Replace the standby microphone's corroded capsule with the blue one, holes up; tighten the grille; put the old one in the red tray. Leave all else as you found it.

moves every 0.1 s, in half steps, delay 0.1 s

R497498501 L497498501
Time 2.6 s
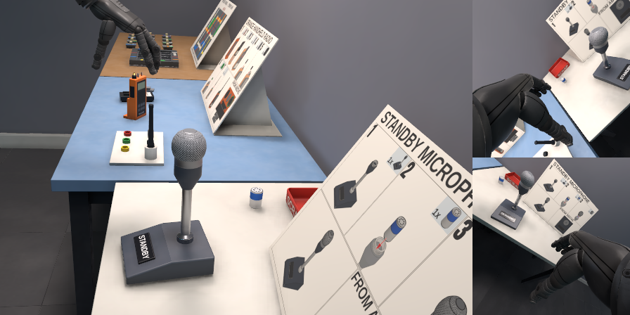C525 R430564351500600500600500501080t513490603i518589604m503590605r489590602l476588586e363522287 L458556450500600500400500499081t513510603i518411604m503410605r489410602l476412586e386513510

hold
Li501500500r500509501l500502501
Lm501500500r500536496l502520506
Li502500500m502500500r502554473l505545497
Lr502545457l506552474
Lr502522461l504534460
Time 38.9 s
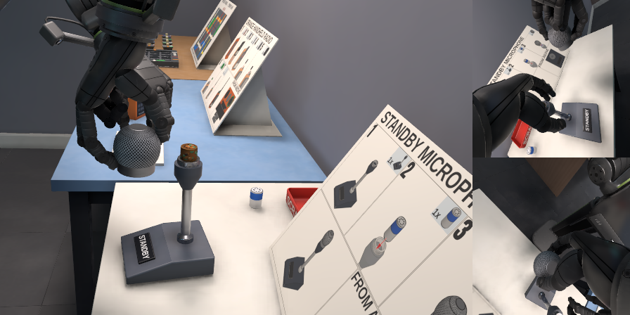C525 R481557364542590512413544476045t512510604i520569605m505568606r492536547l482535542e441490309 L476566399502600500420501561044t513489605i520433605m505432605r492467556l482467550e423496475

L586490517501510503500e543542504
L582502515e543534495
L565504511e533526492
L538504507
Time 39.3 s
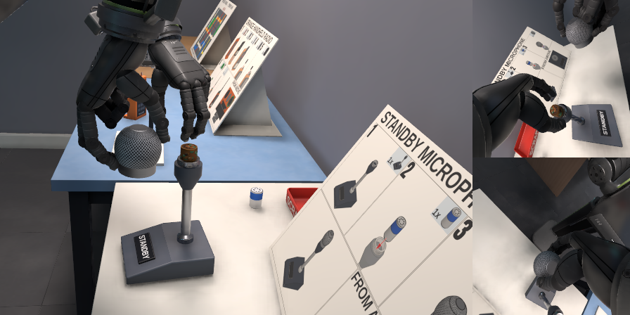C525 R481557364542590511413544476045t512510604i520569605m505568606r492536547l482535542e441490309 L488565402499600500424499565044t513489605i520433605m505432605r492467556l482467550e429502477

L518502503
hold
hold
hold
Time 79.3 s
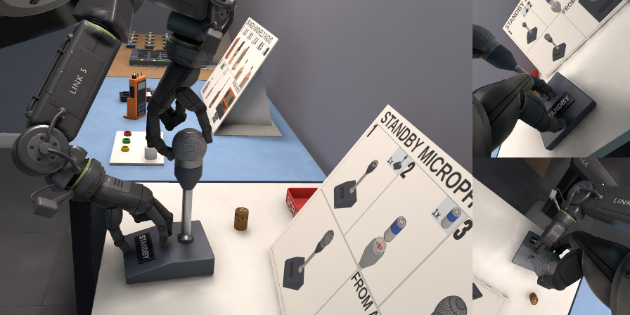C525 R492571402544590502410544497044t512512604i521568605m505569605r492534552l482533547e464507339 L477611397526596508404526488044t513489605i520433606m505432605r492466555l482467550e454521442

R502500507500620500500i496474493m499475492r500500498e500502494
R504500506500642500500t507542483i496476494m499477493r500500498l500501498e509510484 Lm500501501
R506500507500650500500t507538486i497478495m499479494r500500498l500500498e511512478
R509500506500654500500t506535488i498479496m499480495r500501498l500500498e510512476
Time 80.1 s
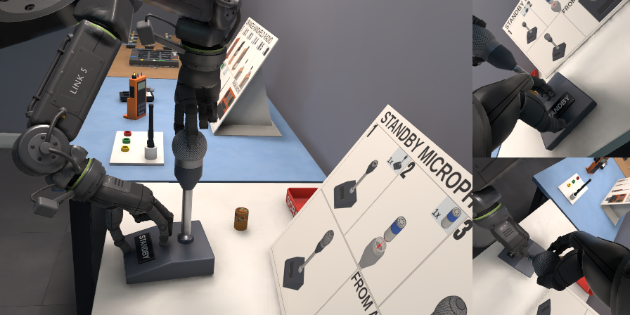C525 R492571402506589456487545589044t513513604i521569605m505569605r492535548l482535543e464507336 L477611397525596508404526488044t513489605i520433605m506432605r492466555l482467550e454521442

R509500495503656499500t504538487i497476495m500478494e485478490 Lt499501500
R507498492501656498500t504540484i498474494m500476493r499501499e485480494 Lt499501499
R506498491501654498500t504543482i498472493m500475492e487484495 Lm500500501
R504498491501654498500e487484499
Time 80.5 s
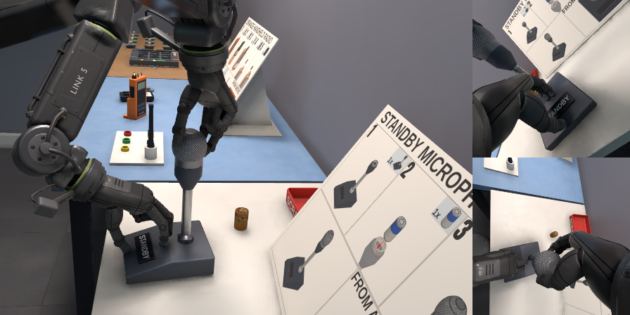C525 R492571402471589466558545568043t514513604i520569605m505569605r491536547l482535543e462505334 L477611397525596508404526488044t513489604i520433605m506433605r492466555l482467550e454521442

R502498490501654498500t503543482e488484502
R502498490501654496500
R500498489500654496500t503541484i497473494m499476492 Li500500501
R497498490500654496500
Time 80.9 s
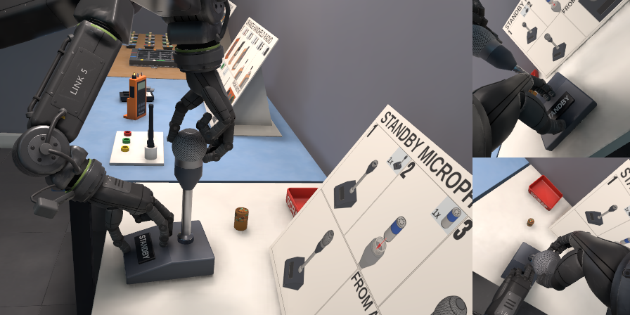C525 R492571402455589499589545502043t514513604i521569605m505569605r491536547l482535543e461502334 L477611397526596508404527488045t512490604i520433605m506433605r492466555l482467550e454521442

R496498490499654497500t503539486i497475495m499478493e477478530 Lt500500501
R495498491499644497500t502537487i497476495 Lt500499501
R495498491499630497500i498477495m500479494 Lm499500501
R494498493496610499500t501536488i498477495m500480494
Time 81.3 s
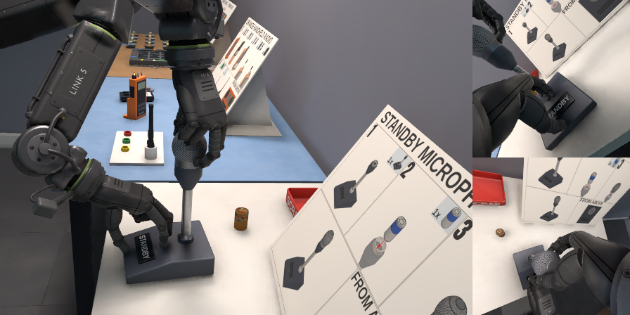C525 R492571402468589532563545437043t514513604i520569605m504569605r491536547l482535543e457498338 L477611397526596508404527488045t512490604i520432606m505432605r492466555l482467550e454521442

R493498495496594499500 Lt501499500
R493498495498576499500t504536488i497478495m500480494e486488529
R493498497498560499500
R494498498498538499500t507535489i497481496m499481495
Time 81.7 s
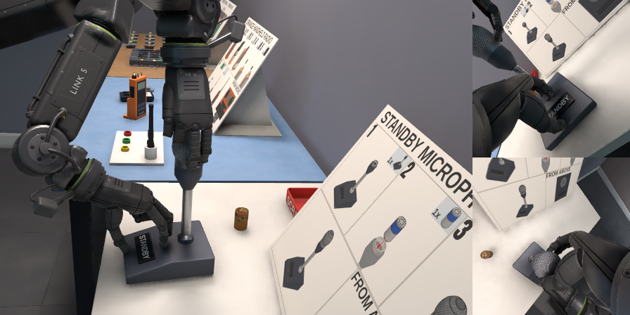C525 R492571402488590543524544414044t509512604i521568605m506569605r491536547l482535543e454496343 L477611397526596508404526488045t512490605i520433606m505433605r492466555l482467550e454521442

Rt508534490m498482495 Lt501498500
Rt509533490
R496498499499504502500t510532491i496482496 Li500499500
Rt511532491m499483495 Lm500499501
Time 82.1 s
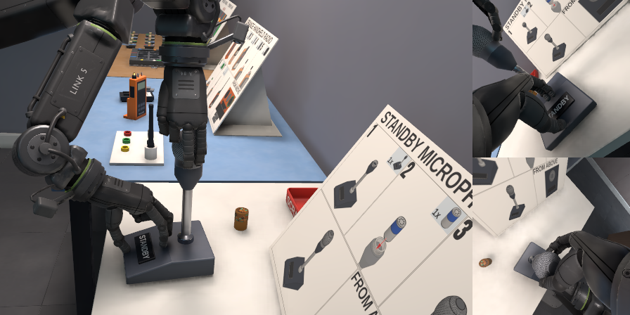C525 R492571402494590543514544411044t508512604i522567605m506569605r491536547l482535543e453495344 L477611397526596508404526488044t512489604i520432605m505432605r492466555l482467550e454521442

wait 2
R496498499499506502500t512533491
R496498499499512502500t513534490m498482495
R496498499499516502500 Li501500500
R496498499500516500500
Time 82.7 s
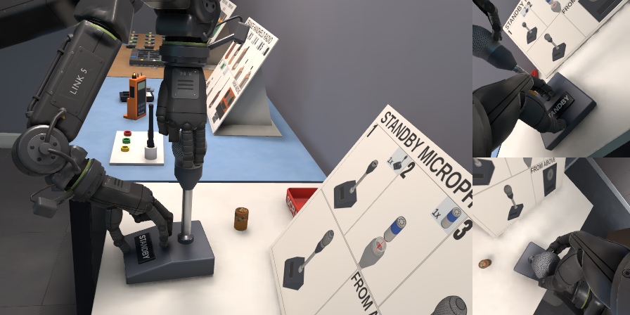C525 R492571402495590544511544411044t510511604i522567605m507569605r491536547l482535543e453495345 L477611397526596508404526488044t512489604i520432605m505432605r492466555l482467550e454521442

Rt513535489i495482496m497481495
R496500500
Rt514535489
Lt501498500
Rt515536489
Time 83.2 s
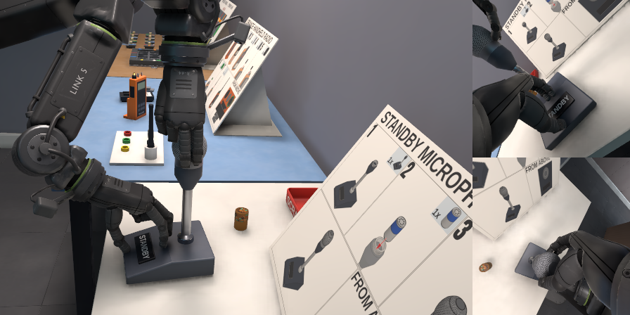C525 R493571402498590544507544410044t510511604i521567605m506569605r491536547l482535543e453495345 L477611397525596508404526488044t513489604i520432605m505432605r492466555l482467550e454521442

hold
Rt512528493i497486498m499486496 Lm499500501
R496500500500502504500t504509499i499495499m500495499 Li499500500
R496500500500500504500t499499500i500501500m500501500
Rt499499500i500501500m500501500
R496496499499498502500t499499500i499502500m500502500 L497506501
R498486495t499499500i499502500m500502500 L489494500m500500501e497492497
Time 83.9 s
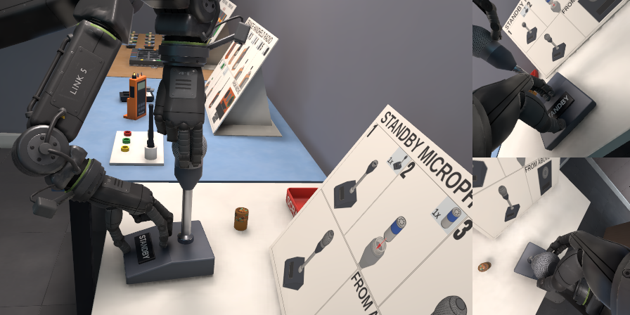C525 R492571401497590544507544410048t511509605i521568605m506570605r491536547l482535543e453495345 L477611397525596508404526488044t512489604i520432605m505432605r492466555l482467550e454521442

R501468486500496500500t500495499i499505500m500505500r500499501l500500501 L480474496e487472495
R500444472500494500500t501489499i500511500m499510500l500499503 L464438494t501500500e471438497
R497424460500490500500i500511500m499511500r500498505 L454400497499502502500t500501500m500501500e445400504
R482424448498476499500t502494500i500506500m499506500r500499504l501498505 L461370512499508504500t499501500m500500499e418372545
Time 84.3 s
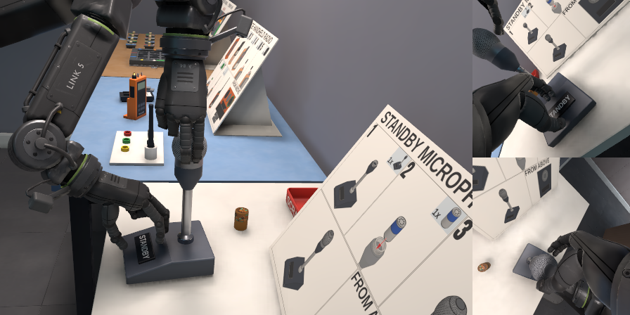C525 R493567400496590543508544410058t511504604i520574605m506575606r491535548l481535544e452494343 L474608397524597508404525487043t513488605i519432605m505432606r492466555l482467550e453517441

R465434441496462499500m500501500 L476352533499514508500t499501500i501500500e392372593
R449452434493450497500m500498500r500500502l500500502 L492342553500518511500e373388637
R437466432491442496500r500500502l500500502 L504340562499522513500e367426667
R430474431489438496500 L527354573499528514500e376472677
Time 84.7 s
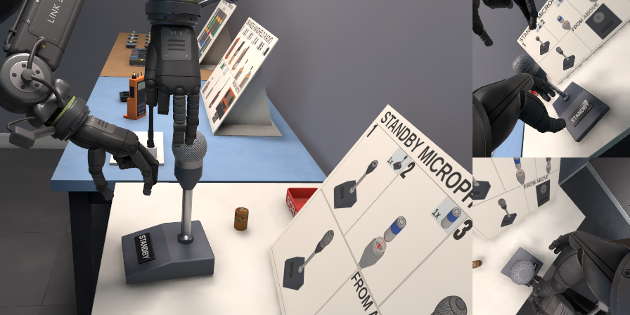C525 R489556391490591541523542413069t513498604i520580605m505581606r491534552l482533548e447489332 L470587401522597506403522493044t513488605i520432605m505432605r492466555l482467550e438498452

R430480433489438496500r500500502 L552382581498534516500e398512664
R442484445491448496500 L582448580498534516500e452544627
R457488457492460499500r500500502 L605516572498534516500e503566585
R475494475496476500500 L616574559499530514500e547584551
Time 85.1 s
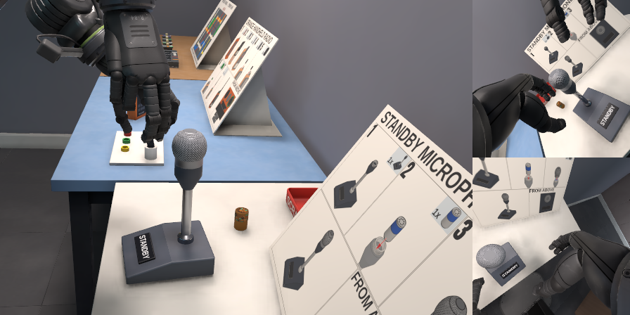C525 R478553380481593531551537423069t513498604i520580605m505580606r491534554l482533550e440486319 L477568412514599503401514508044t513489605i520432605m505432605r492466555l482467550e421496478

R488498487 L618606549499526513500e569608538
L616622544500522511500e578618525
L610626542501522509500e575622517
L603622539502520507500e569616504
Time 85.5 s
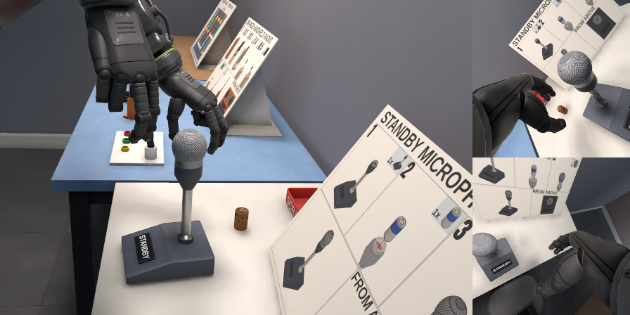C525 R475552377478593528559536428069t513498604i520580605m505580606r491534555l482533550e438486315 L495580421505600500403505523044t513489605i520432605m505432605r492466555l482467550e430511485

L592612534500518506500
L572588524500514504500
L552564516501510503500
L529536507
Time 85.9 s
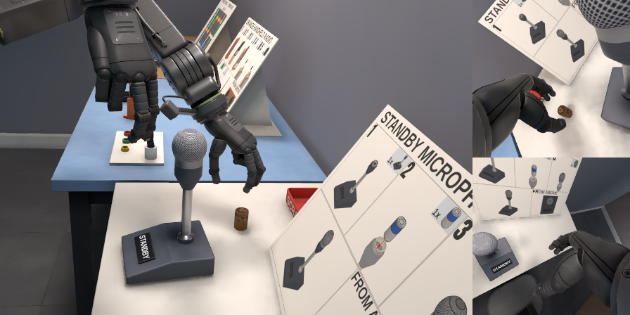C525 R475552377477593527559536428069t513498604i520580605m505580606r491534555l482533550e438486315 L510598427500600500406500533044t513489605i520432605m505432605r492466555l482467550e439526485

R496498499
L503506499
hold
hold
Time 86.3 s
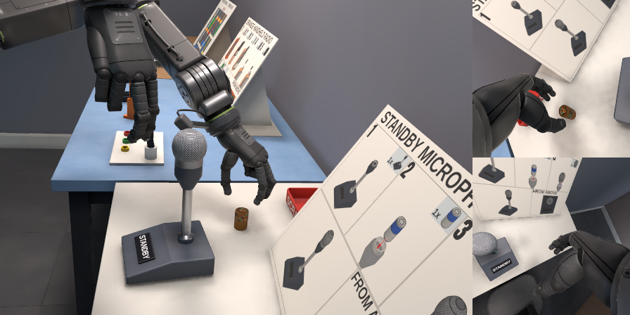C525 R475552377477593527559536428069t513498604i520580605m505580606r491534555l482533550e438486315 L514603428500600500406500535044t513489605i520432605m505432605r492466555l482467550e442530484

hold
L498500499
hold
R496500499
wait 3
L496518499t500497500i500503500m500503500
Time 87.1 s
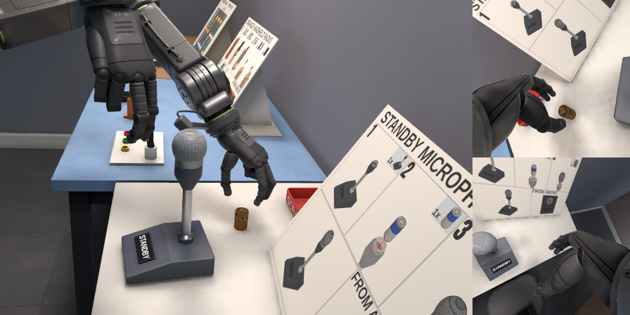C525 R474552377477593527559536428069t513498604i520580605m505580606r491534555l482533550e438486315 L514603428500600500406500535044t513489605i520432605m505432605r492466555l482467550e442530484

L497536497t500492500i500509500m500508500
L497548497t500488500i500512500m500512500
L499544497t500489500i500512500m501512500
L498532499t500490500i500506500m500511500
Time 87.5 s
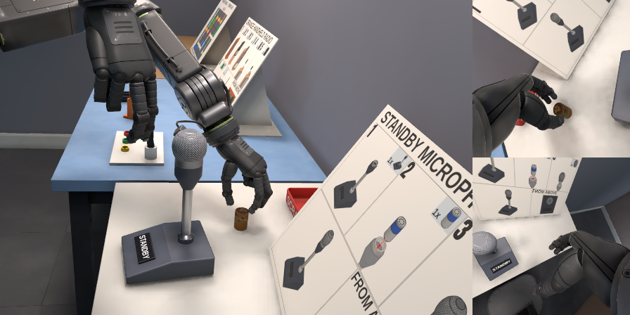C525 R474552377477593527559536428069t513498604i520580605m505580606r491534555l482533550e438486315 L514608427500600500406500535027t513480605i520442605m505441605r492466555l482467550e443532484

L498518499t500496500i500506500m500505500
Lt500498499i499502499m500501499
Lt501491497i499505499m500503498r500500499l501500499
L498502499t502483494i498507497m500506497r500500498l501500498
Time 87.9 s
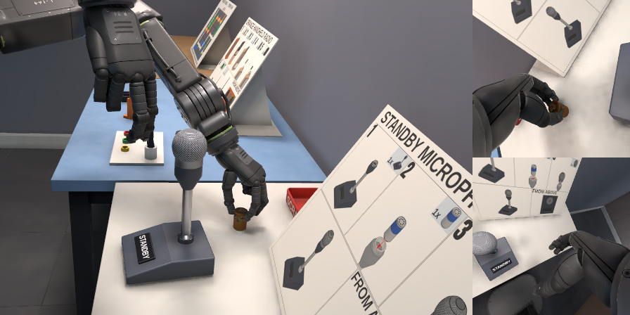C525 R474552377477593527559536428069t513498604i520580605m505580606r491534555l482533550e438486315 L514611427500600500406500535019t512478605i520446605m505446605r492466555l482467550e444535483

Lt502482494i499508497
Li498510497m500508497r500500498l501500498
Lr500500498l500500498
Lr500500498
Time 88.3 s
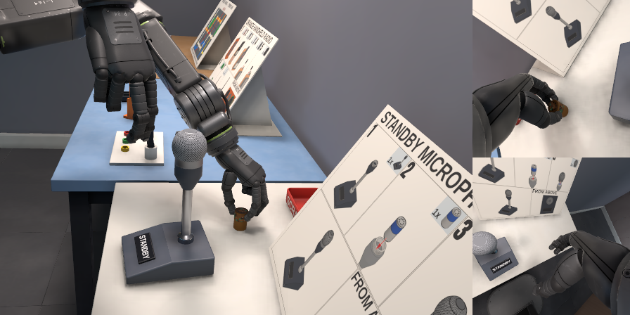C525 R474552377477593527559536428069t513498604i520580605m505580606r491534555l482533550e438486315 L514612427500600500406500535017t513475604i520446605m505446605r492466553l483467548e444535483

Lr500500498l500500498
L498498499
L498482499r500500498l500499498e499488497
L502462501e494474498
L517436507500494500500e494464493
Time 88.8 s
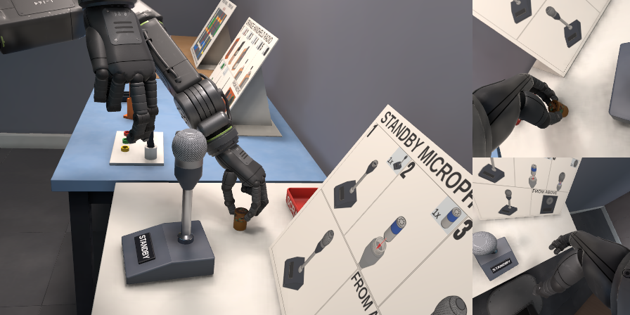C525 R474552377477593527559536428069t513498604i520580605m505580606r491534555l482533550e438486315 L514611427500600500406500535017t513476604i520446605m505446605r492466550l482467545e444535483

R496498499 L539422515500484500500r500499498l500499498e499466487
L573436527500472500500e516484470
L603462539500460500500e534506451
L623486547500452500500e551526432
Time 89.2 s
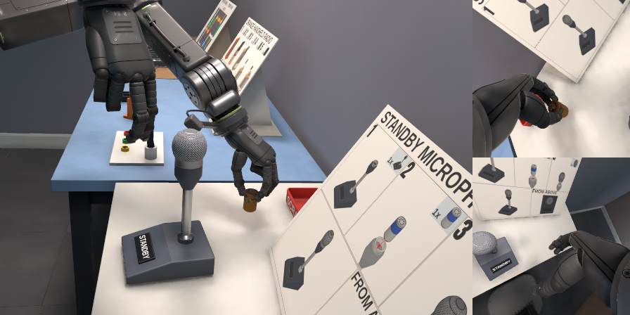C525 R474552377477593527559536428069t513498604i520580605m505580606r491534555l482533550e438486315 L519601429500600500404500529017t513476604i520446605m505446605r492465548l482465543e443530482

L633496551500450500500i499510497r500499499e556542419
L631500550501450498500e558556407
L622500546501452498500e555568395
L597500538501460496500e546566400
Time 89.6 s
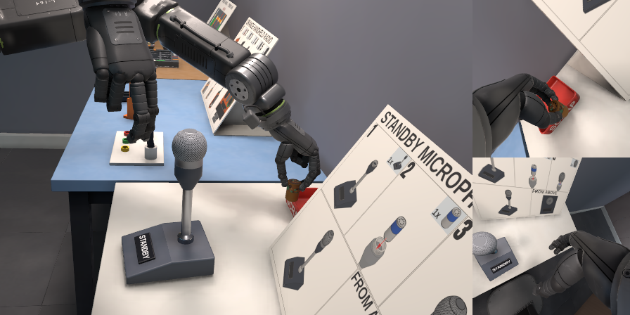C525 R475552377477593527559536428069t513498604i520580605m505580606r491534555l482533550e438485315 L540600437498600500400498504017t513476604i520446605m505446605r492464547l482465543e451535470

L571502528501470496500e534558408
L541500516
L518500509
hold
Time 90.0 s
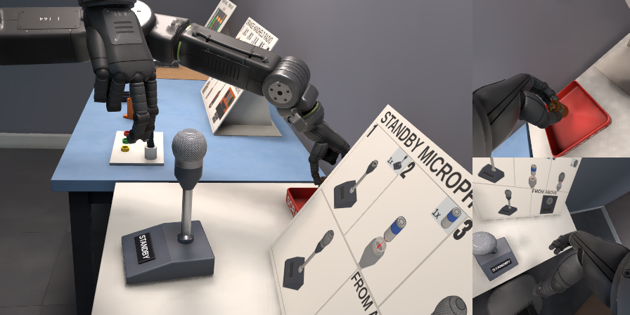C525 R475552377477593527559536428069t513498604i520580605m505580606r491534555l482533550e437486315 L553600442499600500401499485017t513476604i521446605m505446605r492464547l482465543e457543456

hold
hold
hold
L496516499
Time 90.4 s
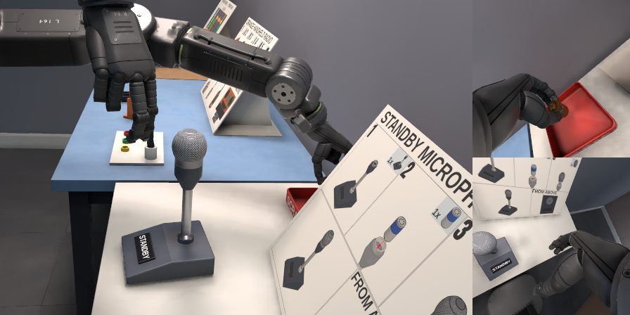C525 R474552377477593527559536428069t513498604i520580605m505580606r491534555l482533550e437486315 L554600443500600500401500484017t513476604i521446605m505446605r492464547l482465543e458544455

L496532499
L496548500
L497552501
L496546500
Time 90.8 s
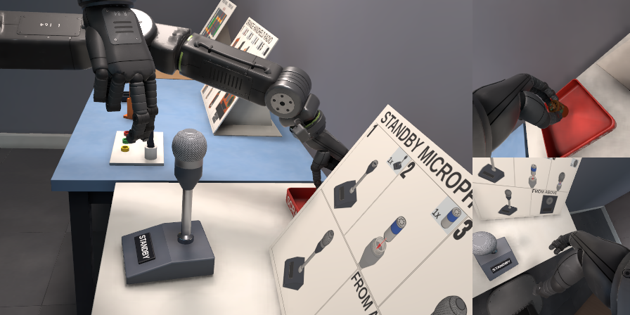C525 R474552377477593527559536428069t513498604i520580605m505580606r491534555l482533550e437486315 L554605443500600500401500484017t513476604i521446605m505446605r492464547l482465543e458547455

L496534499
hold
L496508500
L496502500
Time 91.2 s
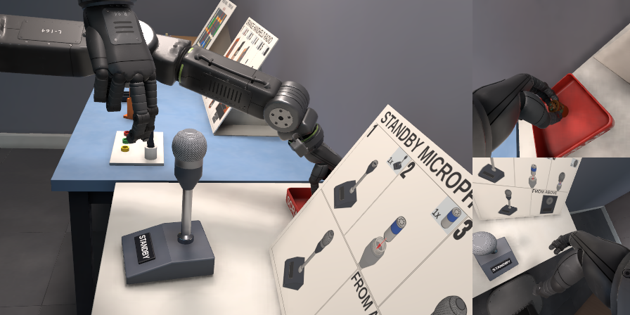C525 R474552377477593527559536428069t513498604i520580605m505580606r491534555l482533550e437486315 L554610443500600500401500484017t513476604i521446605m505446605r492464547l482465543e458551453

hold
hold
hold
L496500500500502500500t502487497i498508498m500506498
Lt500496499i499503499m500502499
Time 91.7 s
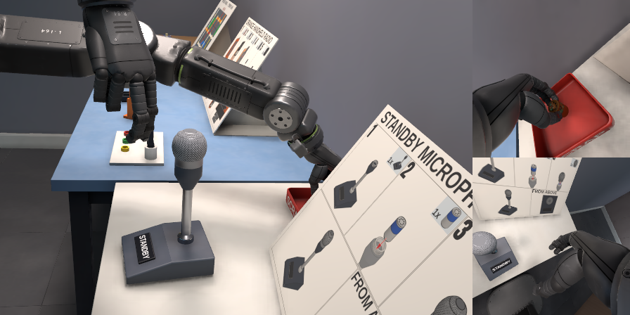C525 R474552377477593527559536428069t513498604i520580605m505580606r491534555l482533550e438486315 L554611443500600500401500484017t513476604i521446605m505446605r492464547l482465543e458551453

L496500500498504499500t500501500i500499500m500499500
Lt500501500i500498500m500498500
Lt500501500i500498500m500498500
L496496499500500500500t500502500i500498500m500497500
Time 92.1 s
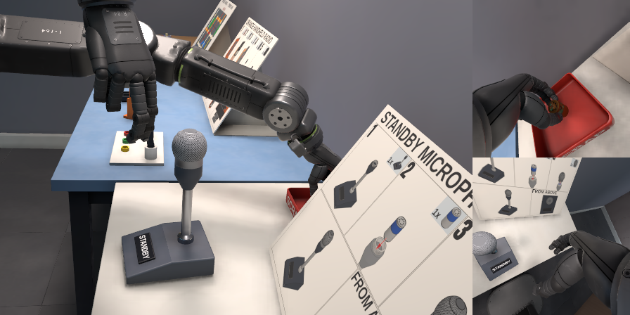C525 R474552377477593527559536428069t513498604i520580605m505580606r491534555l482533550e438486315 L554611443500600500401500486021t513478604i521444605m506445605r492464547l482465543e458551454

L496484499t500505500i500494500m500494500r500501501l500500501
L496466499t500511500i500489500m500489500r500502503l501502502
L494438500t500514500i500486500m500486500r500501505l500501503
L487414499r500501504l501502504
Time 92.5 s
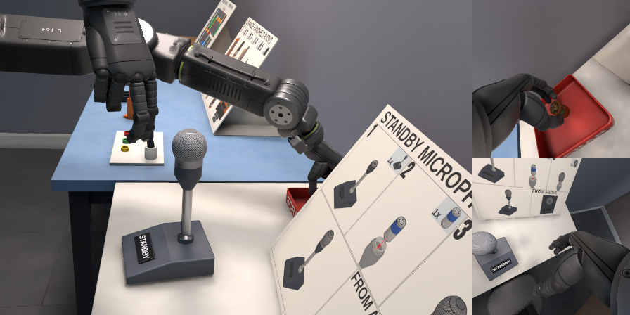C525 R474552377477593527559536428069t513498604i520580605m505580606r491534555l482533550e438486315 L554608443500600500401500486036t513485604i521436606m506437605r492466549l482466544e458550454

L468400500t500506500l500501505e482420545
L444398499i499498500r500500502
L427408499r500500502
L423420499
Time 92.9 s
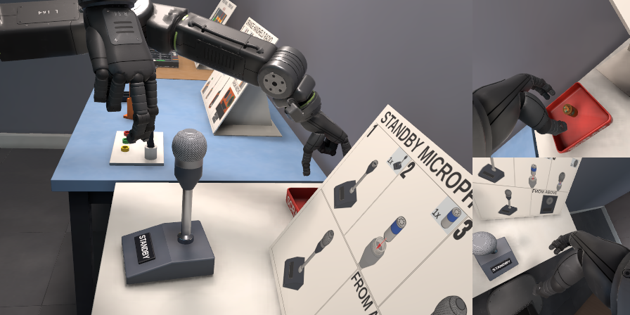C525 R474552377477593528559536428069t513498604i520580605m505580606r491534555l482533550e438486315 L550594442501600500401501486052t512493604i520429606m506428605r492466553l482468549e456539461

L434440499r500500502
L451458500l500500501
L470476499
L484488498
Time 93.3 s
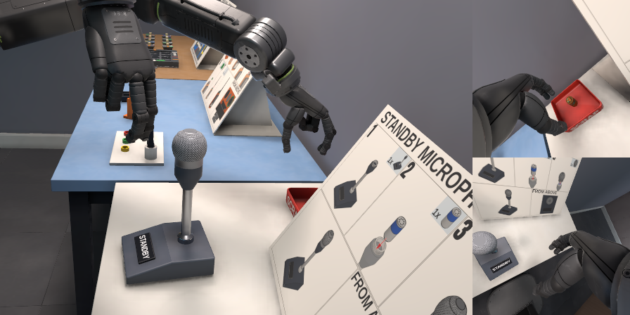C525 R474552377477593527559536428069t513498604i520580605m505580606r491534555l482533550e438486315 L540584442501600500401501486052t512493604i520428606m506428605r492466555l482468550e449527470

hold
hold
hold
hold
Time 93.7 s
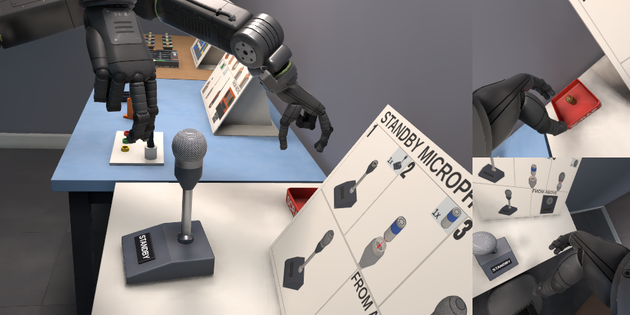C525 R474552377477593527559536428069t513498604i520580605m505580606r491534555l482533550e438486315 L539583442500600500401500486052t512493604i520428606m506428605r492466555l482468550e448526472

hold
hold
hold
hold
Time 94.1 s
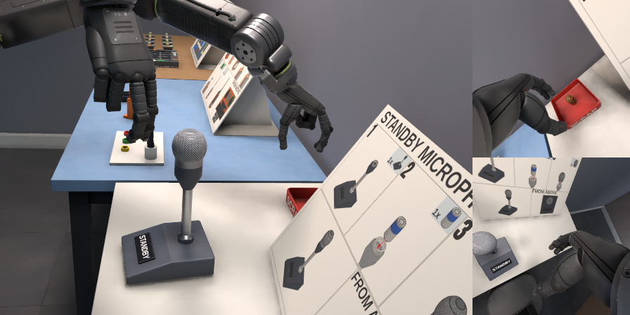C525 R474552377477593527559536428069t513498604i520580605m505580606r491534555l482533550e438485315 L539583442500600500401500486052t512493604i520428606m506428605r492466555l482468550e448526472

hold
